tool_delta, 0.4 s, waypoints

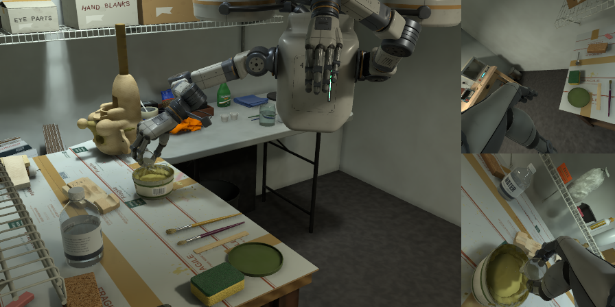R -237 514 1215, -36 93 6, -69 -23 -68, 32, tips 15 22 125, 24 69 125, 6 69 125, -10 41 59, -21 41 54. L 181 239 1004, 0 100 0, 20 0 98, 96, tips 15 12 123, 21 -106 124, 4 -106 125, -13 -107 122, -28 -104 102. Camera 615, 0 38 93, 100 0 0

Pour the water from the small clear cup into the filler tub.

R505501501493476486485t500507499i500497499m500498499r500500500l501500500
